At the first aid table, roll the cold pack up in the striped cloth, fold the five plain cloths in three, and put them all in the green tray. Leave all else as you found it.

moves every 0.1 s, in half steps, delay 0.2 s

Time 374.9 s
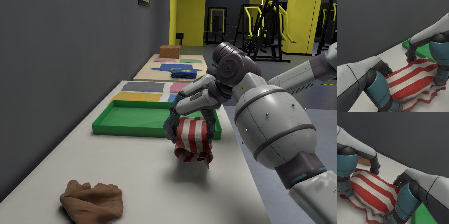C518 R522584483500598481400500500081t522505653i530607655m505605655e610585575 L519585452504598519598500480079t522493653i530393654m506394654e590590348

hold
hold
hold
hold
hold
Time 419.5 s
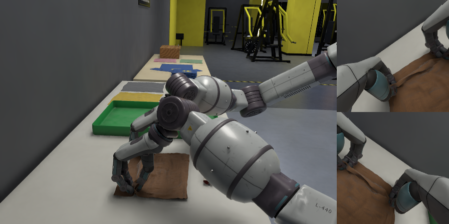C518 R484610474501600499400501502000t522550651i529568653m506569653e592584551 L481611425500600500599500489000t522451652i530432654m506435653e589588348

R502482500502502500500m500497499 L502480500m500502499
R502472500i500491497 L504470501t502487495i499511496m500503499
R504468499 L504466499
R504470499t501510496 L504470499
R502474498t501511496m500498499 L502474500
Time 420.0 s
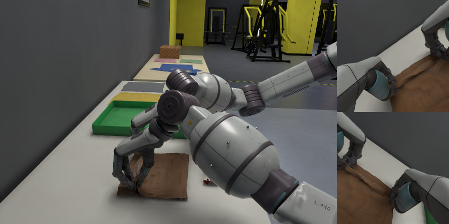C518 R485604474501600500400501503000t522551651i530567653m506568653e590583551 L482605425501600500599499489000t521451652i529432654m506435653e588587347

R502480500 L502482500i500511496
R502488500 L502488500
R500494500 L500494500
Ri500493498 L500498500
R500500500
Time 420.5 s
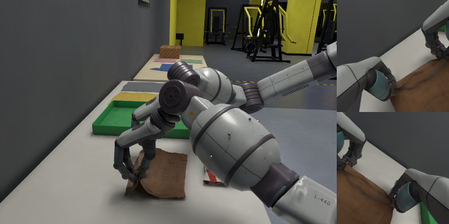C518 R485600474501600500400501503000t521553650i530566653m506567652e589581551 L482601425501600500599499489000t521451652i530433654m506436653e587585347

hold
Rm500498500
L500500500
hold
Rt502509497i499492497m501498499
R500498500 L502498500
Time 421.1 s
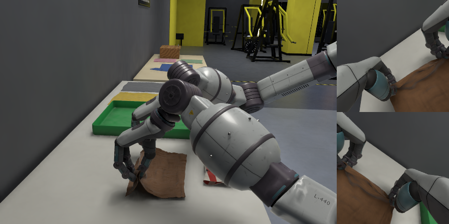C518 R485600474501600500400501503000t521553650i530565653m506566653e589581551 L482601425501600500599499489000t521451652i530433654m506436653e587585347

R504490501 L504490499
R508480500500500502500 L506480499
R512468501 L511470498
R516460500 L516460500
R520452501e493480513 L521452499500500502500
R525450500500498500500 L523448497
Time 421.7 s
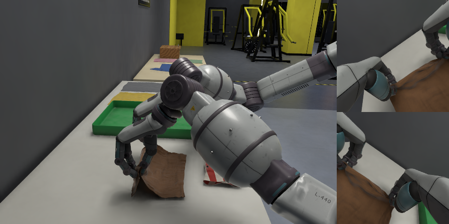C518 R487595475500600500400500503000t521553651i530566653m506566653e589580552 L484596424501600500599499489000t521451652i530433654m506436653e586584346

R527448500 L528448496
R529450498 L529450498
R529448498 L531452499e493480486
R531450499 L531450499
R529450498 L530448497
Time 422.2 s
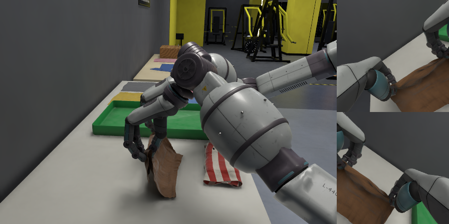C518 R495581474499600500400499502000t521553651i530566653m506566653e587576555 L491582424500600500599500489000t521451652i530433654m506436653e585580344

R527448498 L527448498
R523446499 L523446499
R518448500 L519448498
R514452501 L515452499
R511460498e485476501 L510460500
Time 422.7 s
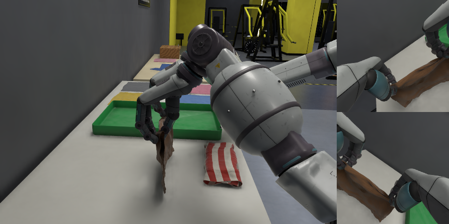C518 R501567474500600500400500502000t521553651i530566653m506566653e585571555 L498568423500600500599500489000t521451652i530433654m506436653e582575342

R506468499 L506468499
R504480501 L506480499
R502492500 L502490500
hold
hold
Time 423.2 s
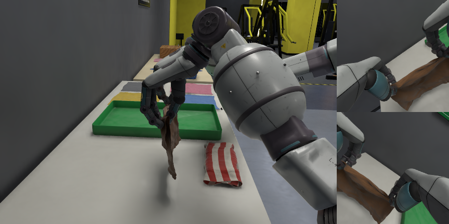C518 R503560474500600500400500502000t521553651i530566653m506566653e582567555 L500561423500600500599500489000t521451652i530433654m506436653e580572343

hold
hold
hold
hold
hold
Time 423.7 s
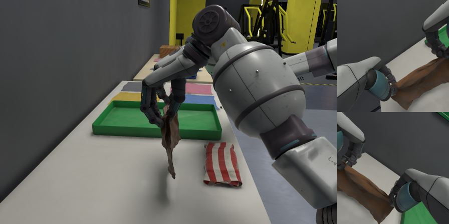C518 R503560474500600500400500502000t521553651i530566653m506566653e582567555 L499561423500600500599500489000t521451652i530433654m506436653e580572343

hold
hold
hold
hold
hold
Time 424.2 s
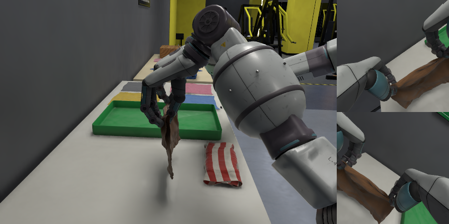C518 R503560474500600500400500502000t521553651i530566653m506566653e582567555 L499561423500600500599500489000t521451652i530433654m506436653e580572343

hold
hold
hold
hold
hold
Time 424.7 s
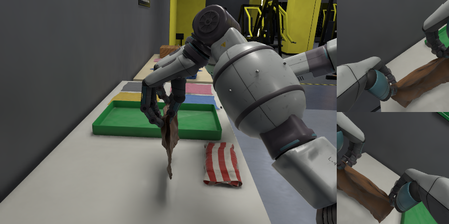C518 R503560474500600500400500502000t521553651i530566653m506566653e582567555 L499561423500600500599500489000t521451652i530433654m506436653e580572343

hold
hold
hold
R498498498 L498498498
R494494492 L494494492
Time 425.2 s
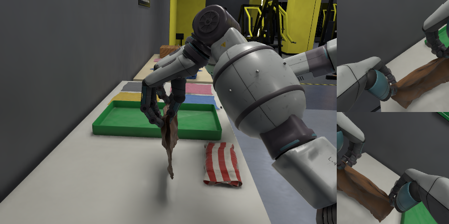C518 R503560474500600500400500502000t521553651i530566653m506566653e582567555 L499561423500600500599500489000t521451652i530433654m506436653e580572343

R486490482 L486490482
R475484468 L475484468
R467478457 L465480457
R462476452 L462476452
R463476455 L465476457
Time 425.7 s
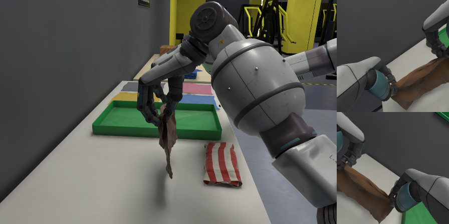C518 R499558469500600500400500502000t521553651i530566653m506566653e578564548 L496558419500600500599500489000t521451652i530433654m506436653e579569341

R471482465 L471478465
R479484477 L479486475
R491492488 L491494488
L497496497500502502500
R500500500500500502500
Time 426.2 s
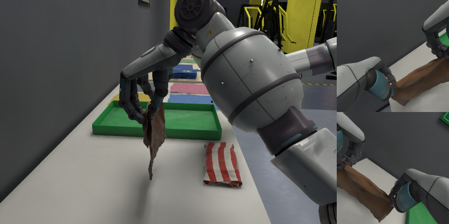C518 R491552460500600500400500502000t521553651i530566653m506566653e572560540 L488554409500600500599500489000t521451652i530433654m506436653e578566339

hold
hold
B500499500
B500497500
B501495500
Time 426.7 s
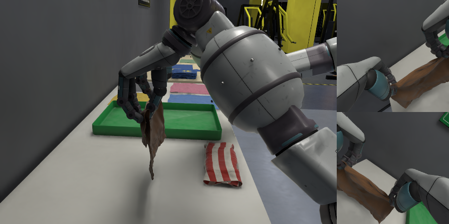C518 R491553460500600500400500502000t521553651i530566653m506566653e572560540 L488553409500600500599500488000t521451652i530433654m506436653e578566339

B501492500
B501489500
B501486500
R502500502 B502484500
B502482500
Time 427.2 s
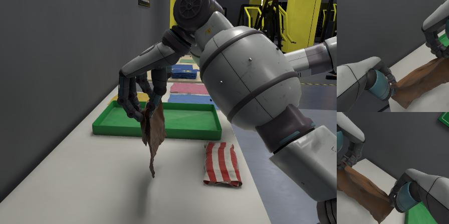C518 R491553463500600500400500502000t521553651i530566653m506566653e572560544 L488553413500600500599500488000t521451652i530433654m506436653e578566344

B502480500
B502477500
B503474500
B503472500
B503471500
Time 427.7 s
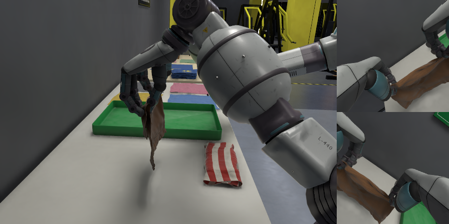C518 R491553475500600500400500502000t521553651i530566653m506566653e572560556 L487553425500600500599500488000t521451652i530433654m506436653e578566355

B503469500
B503467500
B504465500
B504464499
B504463499
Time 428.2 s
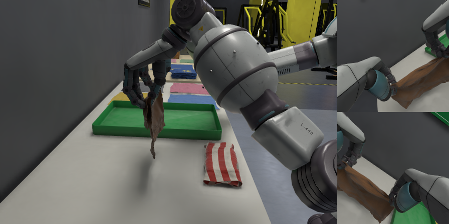C518 R491553490500600500400500502000t521553651i530566653m506566653e572560572 L487553440500600500599500488000t521451652i530433654m506436653e578566371

L500502500 B504462500
B504460500
B504459500
B504459500
B504458500
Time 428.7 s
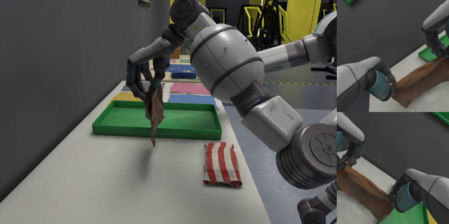C518 R490553512500600500400500502000t521553651i530566653m506566653e571560592 L486554462500600500599500488000t521451652i530433654m506436653e577566392

B504458500
B505458500
B505458500
B505458500
B504458500
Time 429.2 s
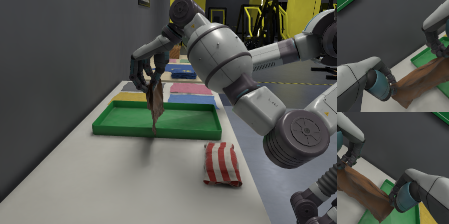C518 R490552534499600500400499502000t521553651i530566653m506566653e570560614 L486553484500600500599500488000t521451652i530433654m506436653e576566413

B504458499
B504459499
B504460500
B504461500
B504462500
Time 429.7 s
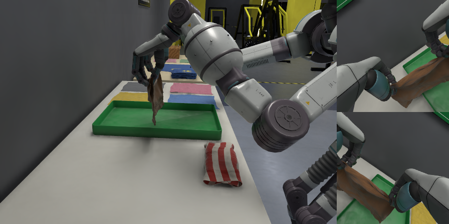C518 R489552554499600500400499503000t521553651i530566653m506566653e570560636 L485553504500600500599500488000t521451652i530433654m506436653e576566435

B504463500
B504465500
B503466500
B503468500
B503470500
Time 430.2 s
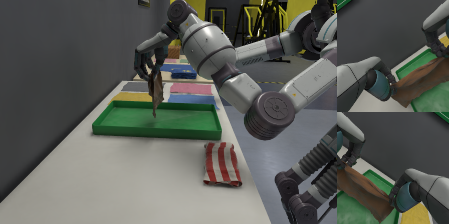C518 R489553573500600500400500503000t521553651i530566653m506566653e570560655 L485553523500600500599500488000t521451652i530433654m506436653e575566454

B503472500
B503474500
B503476500
B502478500
B502481500
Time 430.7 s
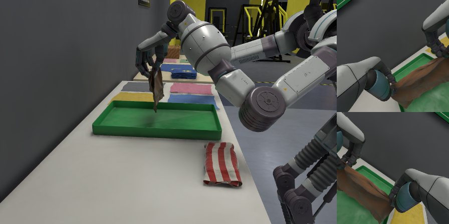C518 R488553588500600500400500502000t521553651i530566653m506566653e569560669 L484554538500600500599500488000t521451652i530433654m506436653e575566468

B502483500
B501486499
B501488500
B501491500
B501493500
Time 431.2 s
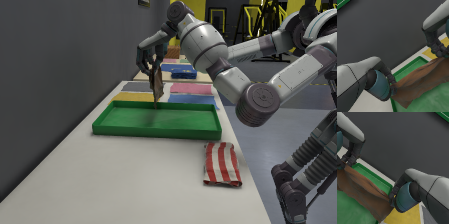C518 R488553598500600500400500503000t521553651i530566653m506566653e569560678 L484554548500600500599500488000t521451652i530433654m506436653e574566477

hold
B500498500
hold
hold
hold
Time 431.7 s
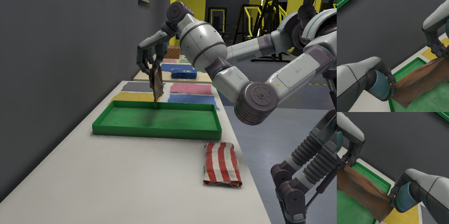C518 R488553600500600500400500503000t521553651i530566653m506566653e569560680 L484554550500600500599500488000t521451652i530433654m506436653e574566479

hold
R495500497 L495500497
R487502495 L487502495
R477504491 L477504491
R472506487 L472506487
R467508484 L467506484
